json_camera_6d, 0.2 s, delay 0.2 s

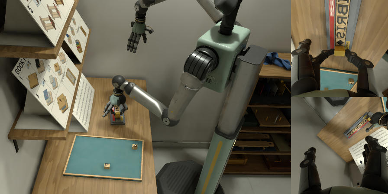R -43 -317 1693, -8 79 61, -54 48 -70, 126, tips 0 -75 145, 23 74 147, 0 74 147, -23 74 147. L -171 98 1716, -8 79 61, 99 -1 14, 22, tips 0 21 144, 23 -79 145, 0 -19 146, -23 -84 143. Base. Camera 1205, 9 -79 -61
{"right": {"position": [-0.043, -0.317, 1.693], "rotation": [0.838, 0.385, -0.385, -0.538, 0.476, -0.695], "gripper": 0.126, "thumb": [0.000, -0.075, 0.145], "index": [0.023, 0.074, 0.147], "middle": [0.000, 0.074, 0.147], "ring": [-0.023, 0.074, 0.147]}, "left": {"position": [-0.171, 0.098, 1.716], "rotation": [-0.116, -0.616, 0.780, 0.990, -0.006, 0.142], "gripper": 0.022, "thumb": [0.000, 0.021, 0.144], "index": [0.023, -0.079, 0.145], "middle": [0.000, -0.019, 0.146], "ring": [-0.023, -0.084, 0.143]}, "base": [0.000, 0.000, 0.000]}

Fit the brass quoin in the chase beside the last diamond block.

{"right": {"position": [-0.043, -0.317, 1.692], "rotation": [0.839, 0.385, -0.386, -0.538, 0.476, -0.695], "gripper": 0.126, "thumb": [0.000, -0.075, 0.145], "index": [0.023, 0.074, 0.147], "middle": [0.000, 0.074, 0.147], "ring": [-0.023, 0.074, 0.147]}, "left": {"position": [-0.172, 0.109, 1.725], "rotation": [-0.116, -0.616, 0.779, 0.990, -0.006, 0.143], "gripper": 0.007, "thumb": [0.000, 0.004, 0.137], "index": [0.023, -0.078, 0.145], "middle": [0.000, 0.007, 0.134], "ring": [-0.023, -0.089, 0.140]}, "base": [0.000, 0.000, 0.000]}
